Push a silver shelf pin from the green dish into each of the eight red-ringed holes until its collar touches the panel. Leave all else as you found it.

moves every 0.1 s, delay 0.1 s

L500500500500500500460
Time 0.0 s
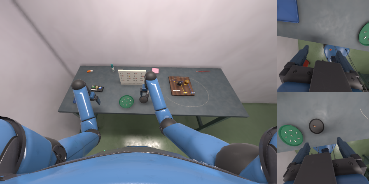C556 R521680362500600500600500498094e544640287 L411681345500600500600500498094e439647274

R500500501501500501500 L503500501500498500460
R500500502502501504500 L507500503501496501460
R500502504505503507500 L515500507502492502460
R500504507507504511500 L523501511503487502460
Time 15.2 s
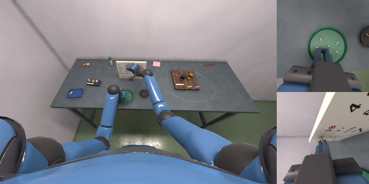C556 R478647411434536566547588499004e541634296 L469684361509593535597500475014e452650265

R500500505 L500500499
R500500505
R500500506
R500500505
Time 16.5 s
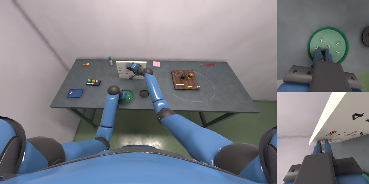C556 R479647414434536566547588499014e540632299 L469686361509593535597500475014e452650264

L500500500500500500486
hold
R500499500
hold
hold
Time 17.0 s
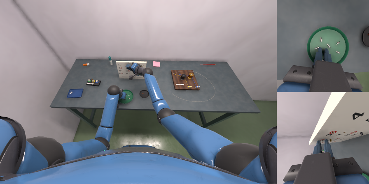C556 R478647414434536566547588499014e540632299 L469686361509593535597500475004e452650264

R500500500
R500500499 L500499500
R500500493 L501493501500499499500
R501501485 L503485505499499498500
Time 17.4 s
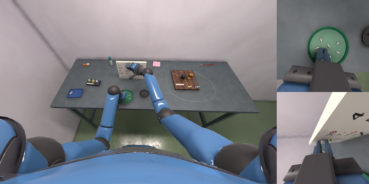C556 R479647414434536566547588499014e540632299 L469685361509593535597500475004e452650264

R507505474 L509479516498497494500
R514509466 L515476529497495489500
R520514462 L519477537496494486500
R524517461 L520478541496494484500
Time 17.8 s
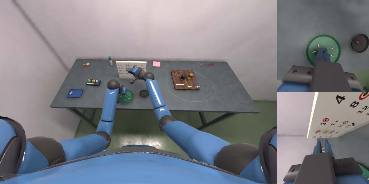C556 R482649403434536566547588499014e544639289 L473677369516593533597490480004e453647274

R526519461 L521480542495493484500
R523519465 L521481541495493484500
R508516482 L520482540497494485500
R493513500 L518483537498495487500
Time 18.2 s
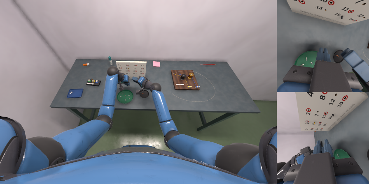C556 R492657386434536566547588499014e550648271 L482668387535589528594466492004e453639294

R489507508 L512488526498496492500
R492503507 L507494514499498496500
R496500504 L503498506
hold
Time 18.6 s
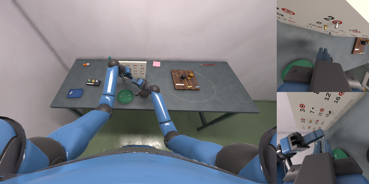C556 R489661387434536566547588499014e549647272 L488663398545585528588453498004e454631304

hold
hold
hold
L500500500
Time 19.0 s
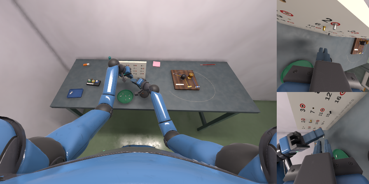C556 R489661388434536566547588499014e549647273 L488663399546584528588453498004e454631305

hold
R498502502
R495504505
R493506508500499500500
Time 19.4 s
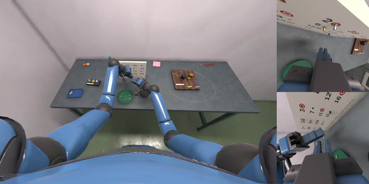C556 R489661388434536566547588499014e549647273 L488663399546585528588453498004e454631305

R493507509
R495505506499499500500
R497502503
hold
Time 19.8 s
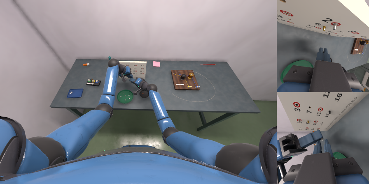C556 R486664391433536564547588499014e547645277 L488663399546585528588453498004e454631305

hold
R500500499500500500486
R500500500
hold
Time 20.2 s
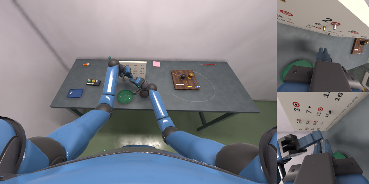C556 R485664392433536564547588499014e547645277 L488663399546585528588453498004e454631305

hold
hold
hold
hold
hold
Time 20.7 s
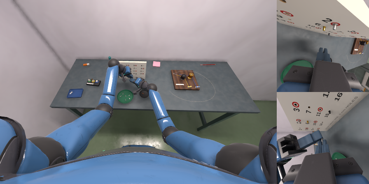C556 R486664392433537564547588498004e547645277 L488663399546584528588453498004e454631305

R500499500
hold
hold
L500500500500500500510
hold
hold
R500499499
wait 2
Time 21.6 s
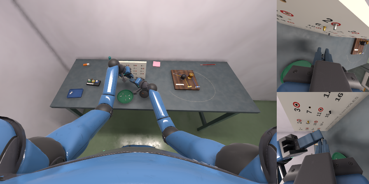C556 R486664392433536564547588499004e547645277 L488663399546584528588453498014e454631305

R500500497 L500498502
R500500493 L498495508
R509497495 L492498503500498503500
R525492502 L485505487500494507500
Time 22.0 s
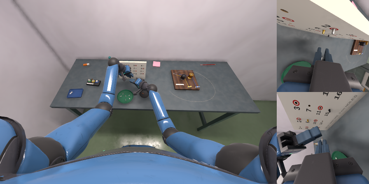C556 R486664390433537564547588499004e548646276 L487662401545585528589454498014e454629306

R537487509501501500500 L483512472500492511500
R542484516 L486516462500490514500
R540483522 L488518457500489514500
R532486526 L490518455500490514500
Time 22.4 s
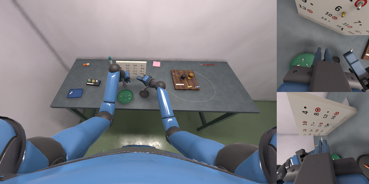C556 R502658396433536565547588499004e552645277 L480668388525591533595470511014e455637296

R520492525500501500500 L490519456499490514500
R509496522 L490519456499489514500
R503498516 L491517459499490513500
R501499508 L493513466500492511500
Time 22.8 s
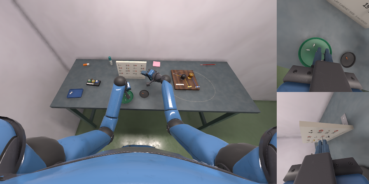C556 R510655406433536566546589499004e554641287 L476676368501594535596490526014e456646277

R501500503 L495509476500494508500
R500500501 L497506486499497505500
L498503493
L500501498
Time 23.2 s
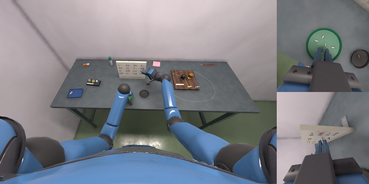C556 R510655408434536566547588499004e554640290 L474679360488593534594500533014e456649268

L500500500500500500500
hold
hold
hold
hold
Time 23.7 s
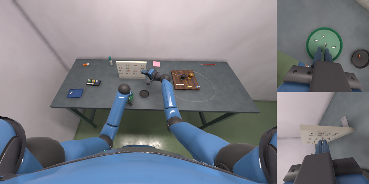C556 R510655408434536566547588499004e554640289 L474679359488593534594500533014e456649267

R501500502 L500505499500499500500
R501500504 L500510499500498500500
R500499505 L500510499500498500500
R500499505 L500507499500498500500
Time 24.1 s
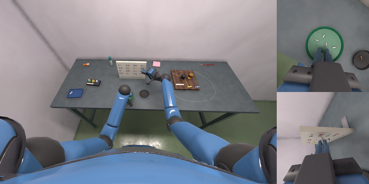C556 R510655409434536566546589499004e554639290 L474682359488593533594500535014e456649267

R500500505 L500504500
R500500504
R501500505
R501499506
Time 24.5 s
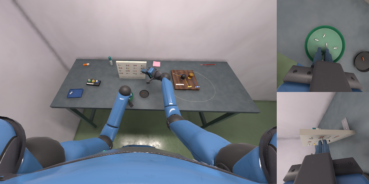C556 R510655411434536566547588499004e554638292 L474684359487593533593500536014e456649266

R501499506
R500499506
L500500500
R500499503
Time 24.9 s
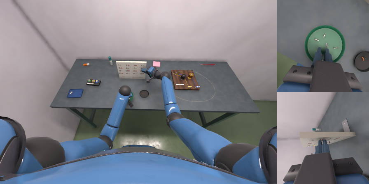C556 R510655413433536565547588499004e554637295 L474684359487593533593500536014e456649267

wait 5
L500500501
hold
hold
hold
R500499502501501500510 L500503501
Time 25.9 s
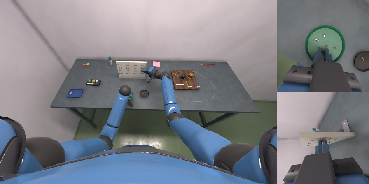C556 R510655413433536565547588499004e554637295 L474684359487593533593500536014e456649267

L499505501500499500500
R500499501 L499504501
L500502500
hold
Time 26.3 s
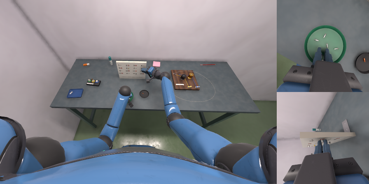C556 R510655413434536566547588499014e554637294 L474685359487593533593500537014e456649266

R500500500 L500500500
L500500500500500500486
hold
hold
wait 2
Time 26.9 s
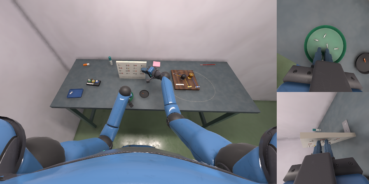C556 R510655413434535566547588499014e554637294 L474685359487593533593500537011e456649266

hold
R500500499 L500498500
R500500494 L500493501500501500500
R499500488 L501487504500502498500
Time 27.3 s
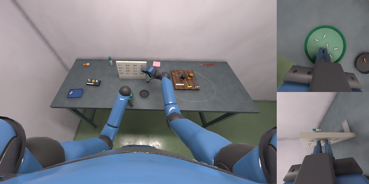C556 R510655413434535566547588499014e554637294 L474685359487593533593500537004e456649266

R496501480 L505482514500504494500
R493502472 L510478525501507491500
R490504467 L512479532501510489500
R488505464 L512482534500511487500
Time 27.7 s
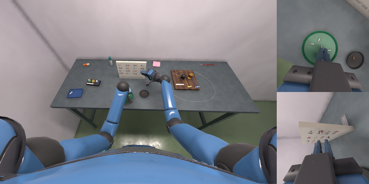C556 R509656404434536566547588499014e553642286 L476678366497594534595492531004e456648273

R484506464 L512484534500511486500
R480507466 L512485534501511486500
R478507473 L512485533501511487500
R476506482 L512485534501510487500
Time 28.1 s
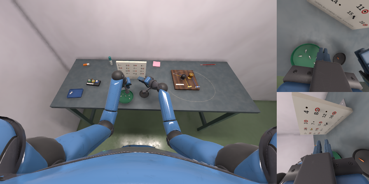C556 R502658388434536566547588499014e553648271 L481671381521592533595473514004e456642287

R475503497 L512486535501509488500
R477502508 L512486533501508489500
R484501510 L508490523500506493500
R492500507 L504495512500503497500
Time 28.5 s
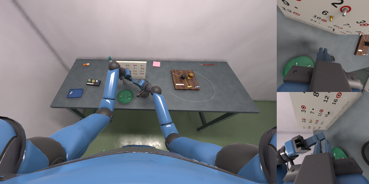C556 R491660386434535566547588499014e550648270 L487664396542586529590456500004e454633302

R497499503 L502498504
hold
hold
hold
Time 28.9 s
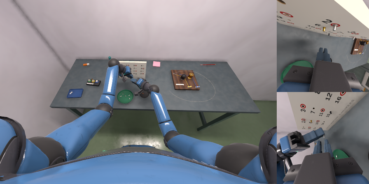C556 R489660388434535566547588499014e549647272 L488663399545585528588453498004e454631305

hold
hold
hold
L500499499
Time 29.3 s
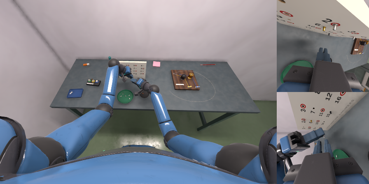C556 R489660388434536566547588499014e549647272 L488663399545585528588453498004e454631305

hold
L500499499
hold
hold
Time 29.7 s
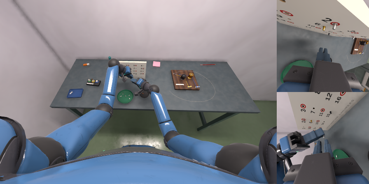C556 R489660388434535566547588499014e549647272 L488663399545585528588453498004e454631305

R497502503
R495505506499499500500
R494507507
R494506508
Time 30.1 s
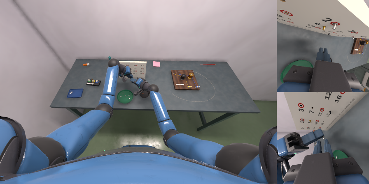C556 R488662390433536565547588499014e548646274 L488663399545585528588453498004e454631305

R495504506
R497502503
hold
hold
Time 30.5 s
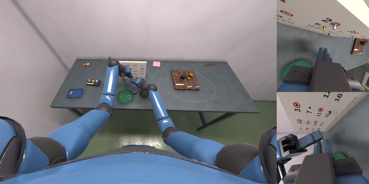C556 R486664392433536565547588499014e547645276 L488663399545585528588453498004e454631305

R500500499500500500486
R500500500
hold
hold
hold
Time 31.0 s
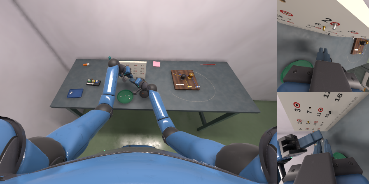C556 R486664392433536565547588499006e547645277 L488663399545585528588453498004e454631305

hold
hold
hold
L500500500500500500510
hold
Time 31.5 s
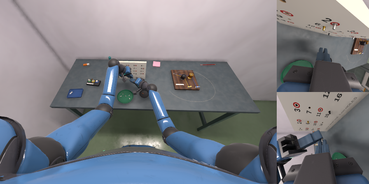C556 R486664392433536565547588498004e547645277 L488663399545584528588453498004e454631305

hold
hold
hold
hold
R500500497 L499498502
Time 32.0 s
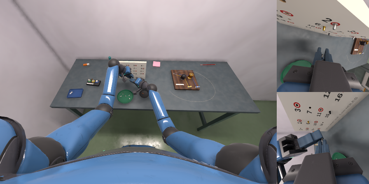C556 R486664392433536565547588499004e547645277 L488663399545585528588453498014e454631305

R499500493 L498495508
R508501495 L494496506500497502500
R525505502 L487502498499492505500
R538509509 L485507489498488508500
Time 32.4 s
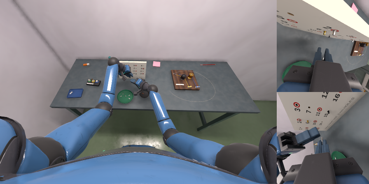C556 R489664390433536565547588499004e548646275 L486662401542586530589455501014e454629306

R543512517 L487511481498486509500
R540512523 L489513477498486509500
R532510526501501499500 L490513476498486510500
R521507525 L490513476498485510500
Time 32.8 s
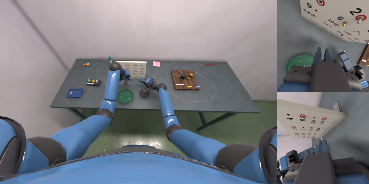C556 R506669399433536565546589499004e552645280 L480667393524591534592468522014e455636298

R510503521 L491513475498485510500
R503500514 L491513475498486510500
R500499508 L491512475498486510500
R500499504 L492512475497485510500
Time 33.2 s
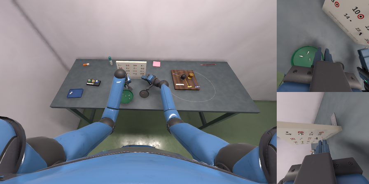C556 R510671407434536566547588499004e554640288 L476673382502594534589483543014e458641288

L492512475497485510500
L492511477498487509500
R500500500 L494509481499489507500
L496507487499492505500
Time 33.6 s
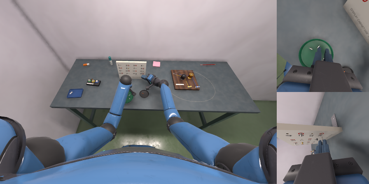C556 R510671408434536566547588499004e554640290 L472678371482594529579496562014e459644281

L497504493499496503500
L499502496499498501500
hold
hold
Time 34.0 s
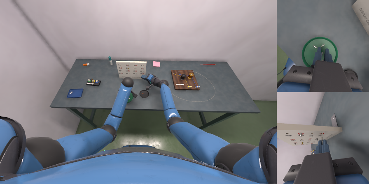C556 R510671408434536566547588499004e554640290 L471679368477593527575500567014e460645279

hold
R500500502 L501503500500503500500
R500500504 L501507500500505500500
R500499505 L501508500500506500500
R501499505 L501507500500506500500
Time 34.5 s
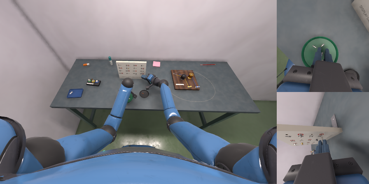C556 R510671409434536566547588499004e554639291 L472681368477593528577500564014e460645279

R501500504 L501505500500504500500
R500500504 L501503500
R500500505 L500501500500501500500
R500499506
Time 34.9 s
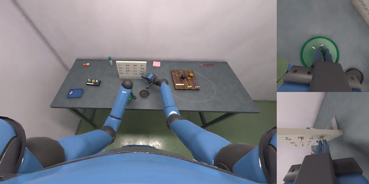C556 R510671411434536566547588499004e554638293 L472683368479593529581500559014e459646277

R500499506
R500499506
R500499505
hold
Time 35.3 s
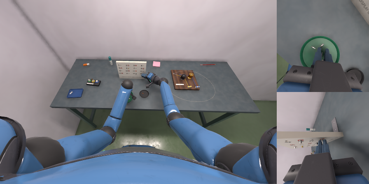C556 R510671413434536566547588499004e554636296 L472683368479593529581500558014e459646278

L500501500
hold
hold
hold
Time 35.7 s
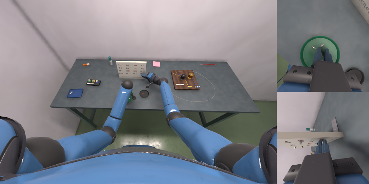C556 R510671413434536566547588499004e554636296 L472684369479593529581500558014e459646278

L500500501
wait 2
L500501501
hold
L500500501
R500499503500501500510 L500501501
R500499502 L500504501
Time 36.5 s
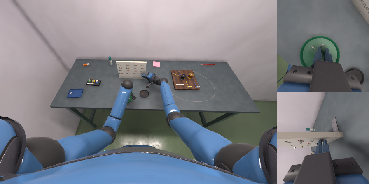C556 R510671413434536566547588499004e554636296 L472684369479593529581500558014e459646278

L500506501
L500504501
hold
L500500500
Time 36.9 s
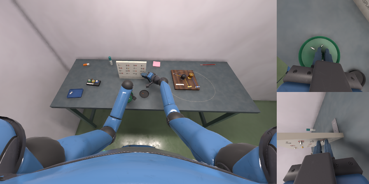C556 R510671413434536566547588499014e554636295 L472685369479593529581500558014e459646277

hold
L500500500500500500486
hold
hold
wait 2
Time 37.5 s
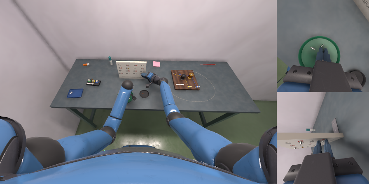C556 R510671413434536566547588499014e554636295 L472686369479593529581500558004e459646277

hold
R500500497 L500497500500501500500
R499499493 L500491501500502499500
R498499490 L503485505501505497500
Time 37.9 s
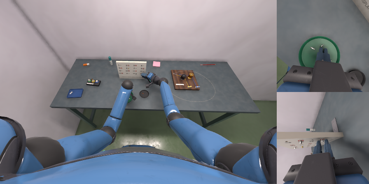C556 R510671412434536566547588498014e554636295 L472685369480594529582500557004e459646277

R496498487 L507481513501508493500
R492496484 L509481518501511491500
R488494481 L510483521502513490500
R485493479 L511486522502514489500
